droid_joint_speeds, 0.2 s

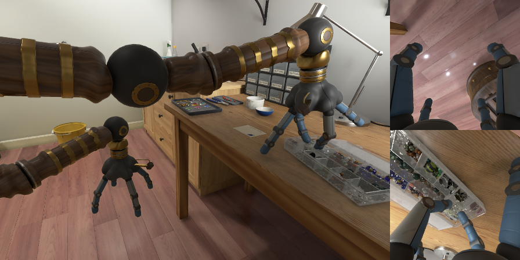R joints 5 76 27 33 -29 -92 -80, 971 -459 794, 21 -12 -97, 50 86 0, 27, tips 0 -23 179, 146 0 157, 0 24 179, -146 0 158. L joints -79 44 88 100 -45 -98 74, 587 22 497, 0 0 -100, 0 -100 0, 195, tips 0 110 179, 110 0 179, 0 -110 179, -110 0 179. Torso joints 92. Camera 345 -670 1051, 60 70 -37, 76 -65 1

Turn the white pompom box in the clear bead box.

[0.00, 0.00, 0.00, 0.00, 0.00, 0.00, 0.00, 0.88, 0.000, 0.000, 0.000, 0.000, 0.000, 0.000, 0.000, 0.000, 0.000, 0.000, 0.000, 0.000, 0.00, 0.00, 0.00, 0.00, 0.00, 0.00, 0.00, 0.00, 0.000, 0.000, 0.000, 0.000, 0.000, 0.000, 0.000, 0.000, 0.000, 0.000, 0.000, 0.000, 0.000]
